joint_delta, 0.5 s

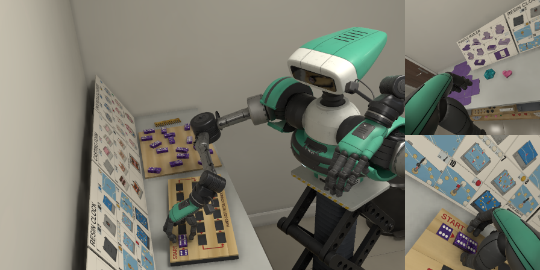R joints 75 36 -83 102 35 -93 94, 539 -129 43, 2 -3 -100, 87 -49 3, 39, tips 15 18 124, 24 72 126, 6 72 126, -10 40 60, -22 40 54. L joints 111 83 -50 119 97 -107 37, 341 332 419, 3 -1 -100, -100 -1 -3, 96, tips 15 12 123, 21 -106 124, 4 -106 125, -13 -107 122, -28 -104 102. Torso joints 289. Base. Camera 1043 888 992, -46 -76 -46, -84 54 -7

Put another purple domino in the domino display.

R506594525588523491479498t500503500i499500500m500500500r500500504l501498504 L501498501499500498501500 B500500500
